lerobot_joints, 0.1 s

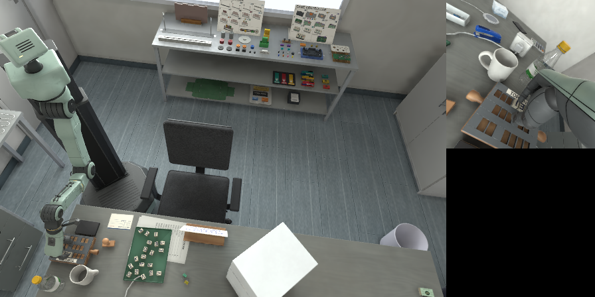R joints 34 12 113 -5 -94 8, 517 -292 76, -7 6 -100, 72 -69 -9, 14, tips 20 32 149, 20 80 151, 8 51 85, -13 50 76. Torso joints 578. Base. Camera 1165 103 1500, -43 35 -84, 57 82 5
{"j1.pos": 33.8, "j2.pos": 11.8, "j3.pos": 113.2, "j4.pos": -5.4, "j5.pos": -93.6, "j6.pos": 7.9, "grip.pos": 12, "thumb_x.pos": 19.6, "thumb_y.pos": 32.5, "thumb_z.pos": 148.8, "index_x.pos": 20.1, "index_y.pos": 80.0, "index_z.pos": 150.5, "middle_x.pos": 8.5, "middle_y.pos": 51.2, "middle_z.pos": 84.6, "ring_x.pos": -13.2, "ring_y.pos": 49.9, "ring_z.pos": 75.6, "t1.pos": 578.0, "forward.pos": 0.0, "left.pos": 0.0, "turn_left.pos": 0.0}

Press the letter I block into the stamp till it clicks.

{"j1.pos": 33.8, "j2.pos": 11.0, "j3.pos": 113.4, "j4.pos": -5.4, "j5.pos": -93.6, "j6.pos": 8.0, "grip.pos": 13, "thumb_x.pos": 19.8, "thumb_y.pos": 32.0, "thumb_z.pos": 148.8, "index_x.pos": 19.8, "index_y.pos": 79.7, "index_z.pos": 150.4, "middle_x.pos": 7.5, "middle_y.pos": 52.4, "middle_z.pos": 87.8, "ring_x.pos": -13.3, "ring_y.pos": 48.9, "ring_z.pos": 78.9, "t1.pos": 578.0, "forward.pos": 0.0, "left.pos": 0.0, "turn_left.pos": 0.0}
